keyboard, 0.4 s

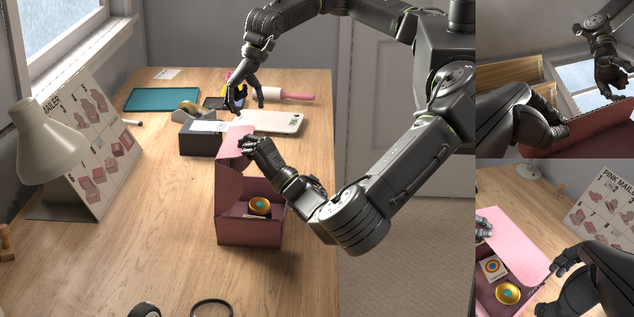R 13 582 1522, 29 93 -22, -96 26 -12, 44, tips 12 11 104, 20 68 105, 5 68 105, -8 34 55, -18 33 50. L 0 618 1378, -73 12 67, 14 99 -2, 0, tips 17 -32 104, 21 -42 106, 5 -43 105, -8 -36 47, -19 -35 42. Base. Camera 1590, -1 43 90, 100 2 0

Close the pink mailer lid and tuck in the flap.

R> a41 f20 s59 k4 e13 j1 x1
